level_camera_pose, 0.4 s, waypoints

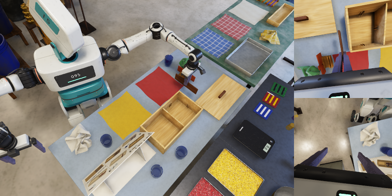R -544 967 276, 0 100 0, 91 0 42, 128. L 304 1044 798, 0 100 0, -70 0 -71, 5. Base. Camera 1211, 3 84 54, 100 -4 0
R364742319500600500591500542128 L576761450500600500430500429005 B500500500

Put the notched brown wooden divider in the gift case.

L570765412500600500430500429000
